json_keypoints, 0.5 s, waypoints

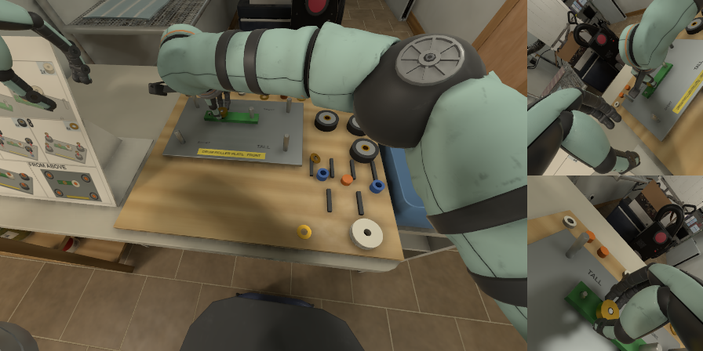R 604 178 56, 1 0 -100, 100 -2 1, 23, tips 14 21 104, 19 57 105, 3 58 105. L 418 299 243, 0 0 -100, -98 17 0, 42, tips 12 -12 104, 17 -66 105, 3 -67 105. Base. Head 7 42. Camera 223 13 393, 51 9 -85, 12 -99 -3
{"right": {"points": [602.9, 177.8, 175.8, 581.9, 178.4, 55.7, 625.3, 177.5, 56.0], "thumb": [14.2, 21.1, 104.2], "index": [19.0, 56.6, 105.3], "middle": [3.2, 57.6, 105.2]}, "left": {"points": [418.4, 298.4, 363.1, 387.5, 303.9, 243.2, 448.7, 293.1, 243.1], "thumb": [12.2, -11.8, 104.3], "index": [17.4, -66.3, 105.3], "middle": [3.1, -66.8, 105.4]}, "base": [0.0, 0.0, 0.000], "head": [0.127, 0.730]}

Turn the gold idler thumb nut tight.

{"right": {"points": [603.0, 178.1, 176.1, 577.7, 178.6, 56.0, 629.5, 177.6, 56.3], "thumb": [13.2, 17.1, 104.2], "index": [18.0, 61.6, 105.3], "middle": [3.2, 61.6, 105.2]}, "left": {"points": [418.6, 298.5, 363.0, 387.6, 304.0, 243.1, 449.0, 293.1, 242.9], "thumb": [12.3, -11.6, 104.3], "index": [17.3, -65.6, 105.2]}, "base": [0.1, 0.1, 0.000]}
